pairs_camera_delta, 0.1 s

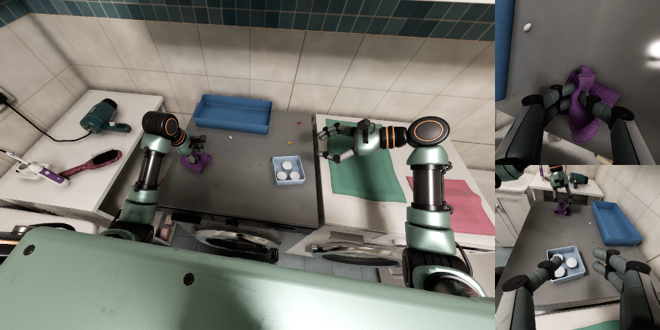R 239 -65 573, -79 4 61, 22 -91 35, 46, tips 0 -32 145, 12 30 147, -12 30 147. L -194 -42 720, 20 30 93, 4 95 -31, 3, tips 0 8 143, 12 -11 146, -12 -13 145. Base. Head 9 57. Camera 1482, 0 -54 -84

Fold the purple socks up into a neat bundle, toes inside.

R: position x=+0 y=+0 z=+0 rotation rx=+0.0 ry=+0.0 rz=+0.0 grip=+1 thumb thumb_x=+0 thumb_y=+0 thumb_z=-1 index index_x=+0 index_y=+1 index_z=+0 middle middle_x=+0 middle_y=+1 middle_z=+0 | L: position x=+0 y=-2 z=+1 rotation rx=+0.0 ry=+0.0 rz=+0.1 grip=-3 thumb thumb_x=+0 thumb_y=-21 thumb_z=-12 index index_x=+0 index_y=+20 index_z=-10 middle middle_x=+0 middle_y=+18 middle_z=-8 | base forward=+0 left=+0 turn_left=+0.0 | head pan=-0.1 tilt=+0.0
